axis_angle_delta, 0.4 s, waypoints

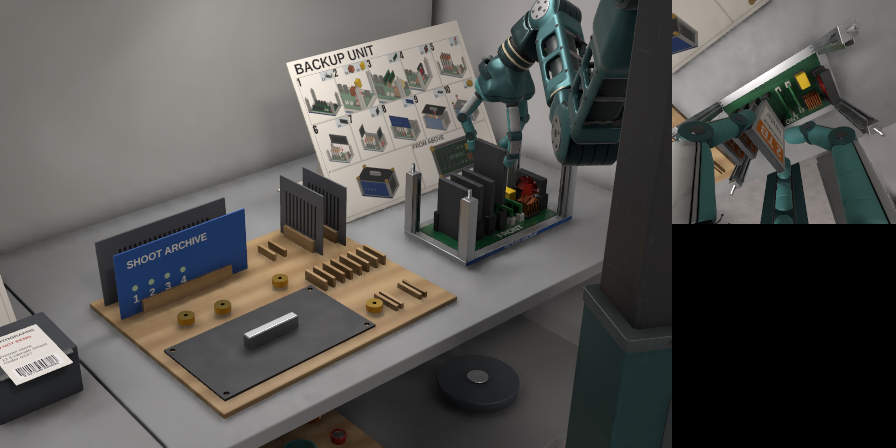R 550 -13 150, 0 0 -100, -52 -85 0, 51, tips 0 -45 152, 9 5 143, -41 23 152. Base. Camera -926 557 816, 87 -17 -46, -19 -98 -1

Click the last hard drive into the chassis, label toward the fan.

position: 0.0 0.0 -1.1; rotation: -0.40 0.92 0.01 0.5; gripper: 3.6; thumb: 0.0 2.9 -0.8; index: 0.0 0.0 0.0; middle: 3.8 -1.8 -1.4
